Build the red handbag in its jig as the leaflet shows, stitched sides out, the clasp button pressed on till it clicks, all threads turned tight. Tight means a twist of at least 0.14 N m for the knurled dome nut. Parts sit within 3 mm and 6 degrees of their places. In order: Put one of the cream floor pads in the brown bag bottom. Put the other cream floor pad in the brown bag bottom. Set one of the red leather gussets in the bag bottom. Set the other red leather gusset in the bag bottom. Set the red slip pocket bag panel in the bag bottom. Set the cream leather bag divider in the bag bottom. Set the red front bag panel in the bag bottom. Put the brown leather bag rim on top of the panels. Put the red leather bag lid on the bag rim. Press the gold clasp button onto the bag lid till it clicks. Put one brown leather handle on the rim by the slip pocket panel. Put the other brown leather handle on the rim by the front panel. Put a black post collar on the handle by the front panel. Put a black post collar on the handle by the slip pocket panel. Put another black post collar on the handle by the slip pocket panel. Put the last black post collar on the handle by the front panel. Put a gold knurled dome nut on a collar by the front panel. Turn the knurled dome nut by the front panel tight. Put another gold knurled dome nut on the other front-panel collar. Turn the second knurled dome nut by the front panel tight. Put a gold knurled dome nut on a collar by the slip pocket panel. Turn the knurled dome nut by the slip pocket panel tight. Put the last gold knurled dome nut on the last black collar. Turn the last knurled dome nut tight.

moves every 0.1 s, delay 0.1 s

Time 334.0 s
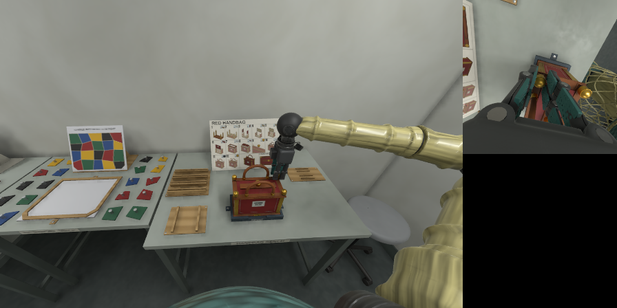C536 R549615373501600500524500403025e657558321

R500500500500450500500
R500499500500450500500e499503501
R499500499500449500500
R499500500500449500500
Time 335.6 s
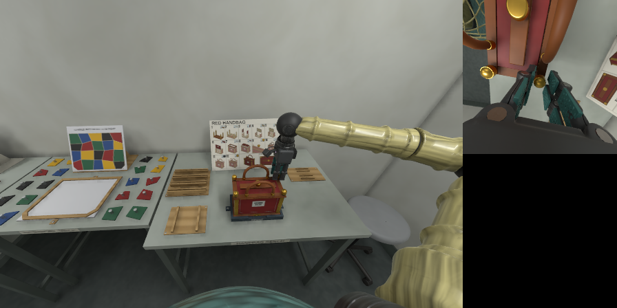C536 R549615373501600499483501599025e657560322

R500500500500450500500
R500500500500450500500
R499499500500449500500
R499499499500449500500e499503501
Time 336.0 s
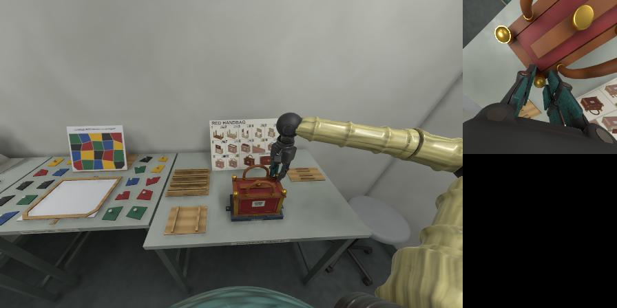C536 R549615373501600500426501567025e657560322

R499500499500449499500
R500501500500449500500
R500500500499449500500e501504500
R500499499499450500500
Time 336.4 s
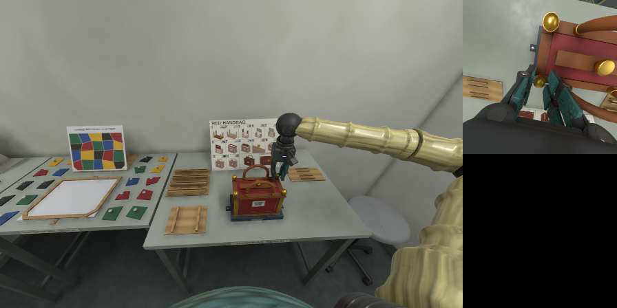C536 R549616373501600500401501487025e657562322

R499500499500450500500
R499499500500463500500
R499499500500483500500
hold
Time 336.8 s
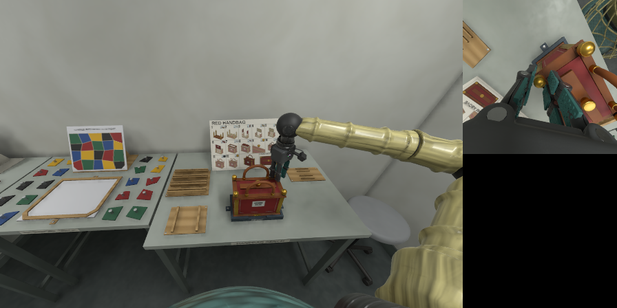C536 R549615373501600500425501434025e657562322

hold
R500500499500504500475
R500500499500522500500
R499499500500541500500e499500501
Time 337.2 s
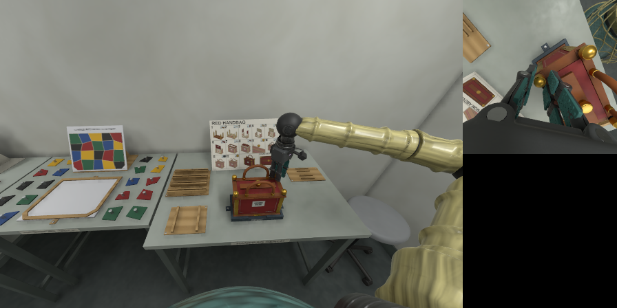C536 R549615373501600500423501436018e657562322

R499499500500550500500
R499499500500552500500
R499499499500552499500
R499499499501552499500e498500502
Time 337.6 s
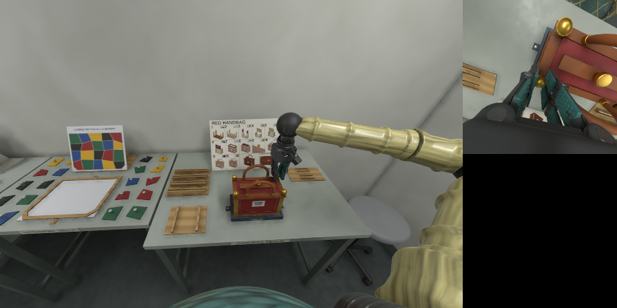C536 R549615373501600500400501505017e657561322

R499499499501552499500
R499499499500551500500
R499499500500551500500
R499499499500552500500e500500500
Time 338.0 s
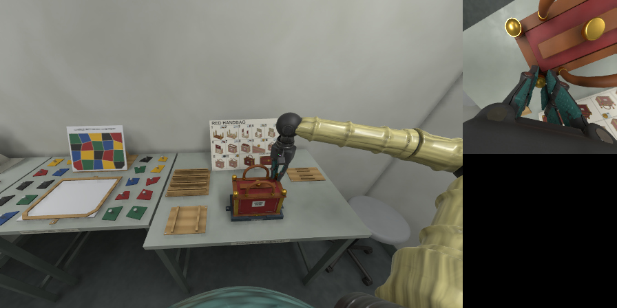C536 R549615373502600499426502567017e657560322

R499499499501552500500
R499499500501552500500
R499499500500552500500e500500500
R499499499500551500500
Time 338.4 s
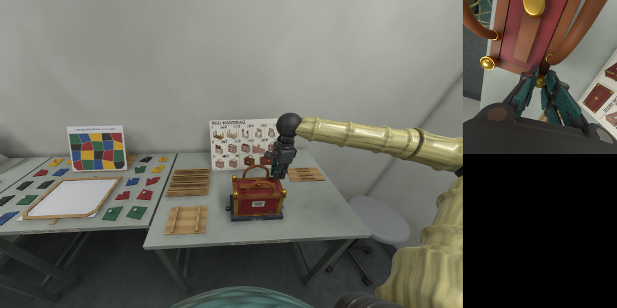C536 R549616373501600499504501600017e657560322

R499499499501551500500
R499499499501552500500
R499499499500552500500e499499500
R499499500500552500500
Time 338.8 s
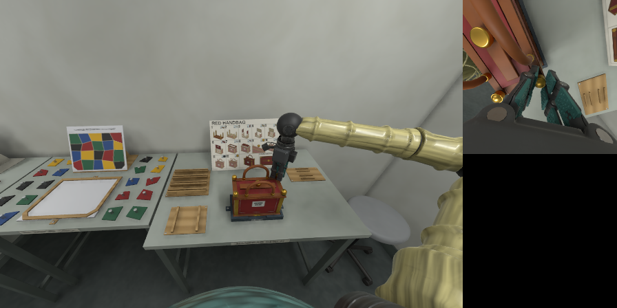C536 R549616373501600499566500575017e657559321

R499499500500552500500
R499499499500552500500e501500499
R499499499501553500500
R499499500500553500500
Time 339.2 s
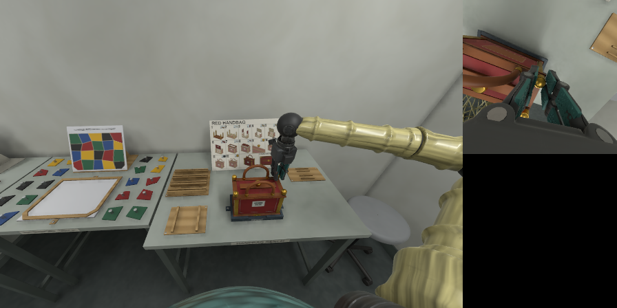C536 R549616373500600500600500498019e657559321

R498499499500553500500e499499501
R498499499500553500500
R499500500500553500500
R499500499500551500500e500500500
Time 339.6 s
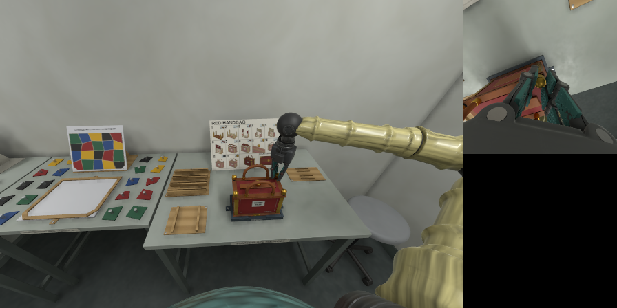C536 R549616373501600500571500429017e657558321

R498499499501534500500
hold
R498499500500506500500
hold
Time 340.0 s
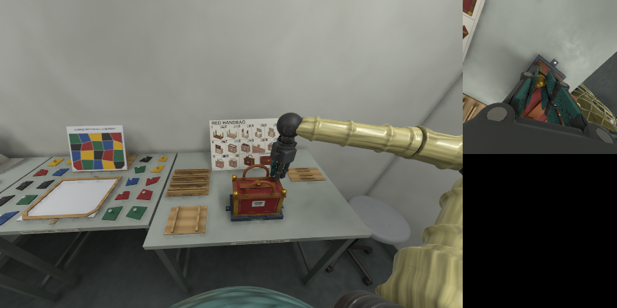C536 R549615373501600500542500409017e657558321

R498499500500505500510
R499499500500505500507
R499499499
hold
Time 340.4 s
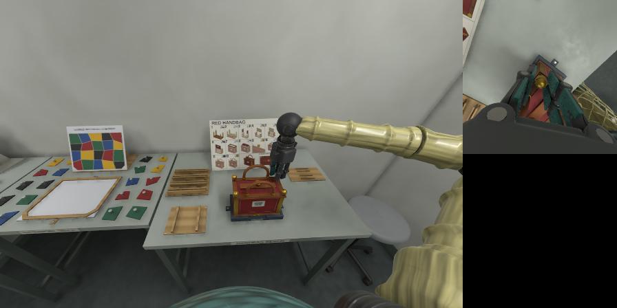C536 R549615374501600500539500408024e657558321

hold
R499493500
R499487500
R499485500
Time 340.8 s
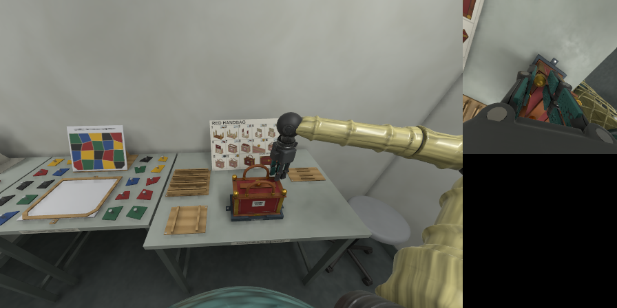C536 R549614373501600500538500407024e657557321

R499487499
R500492500
hold
hold
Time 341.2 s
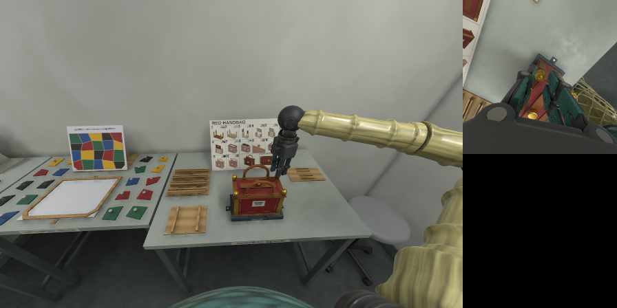C536 R549609373501600500537500407024e657556321

hold
R499492499500499500526
R501482499
R505472500
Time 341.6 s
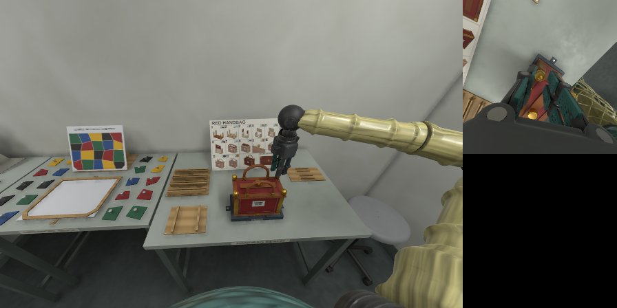C536 R549608373501600500538500408028e657555321

R510465501
R518462501e508501489
R525463501
R528468501
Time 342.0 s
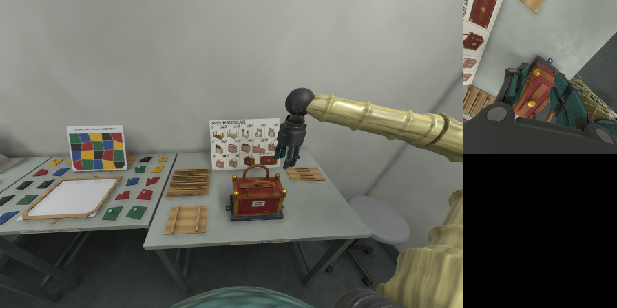C536 R554594374501600501538500408050e659554317

R526473502
R519481501
R513488501
R506494501
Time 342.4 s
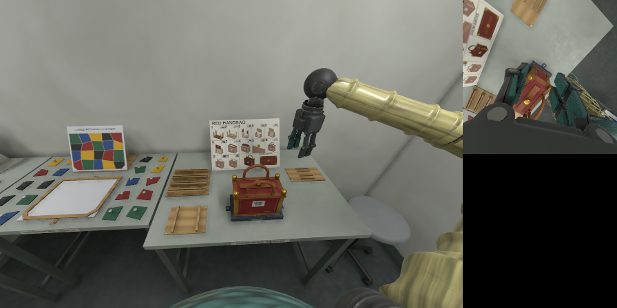C536 R564582374500600500538500408050e663555312

hold
hold
R499500499
hold
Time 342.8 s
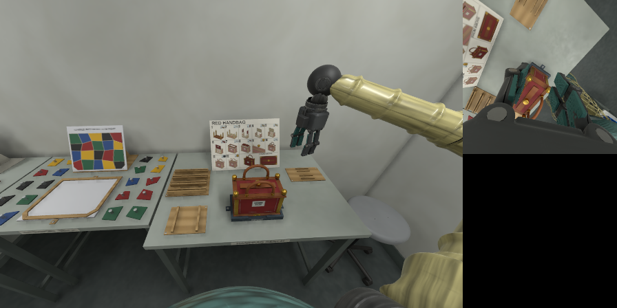C536 R566581375501600500538500408050e663555311

hold
R499500499
hold
hold
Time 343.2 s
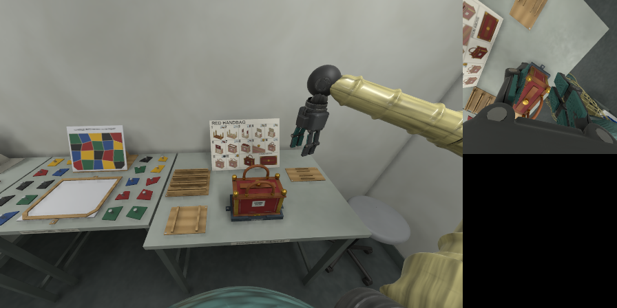C536 R566581374501600500538500408050e663555311

hold
hold
hold
hold
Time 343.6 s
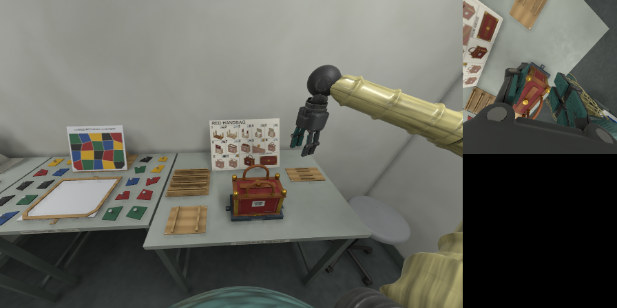C536 R566581374501600500538500408050e663556311

done
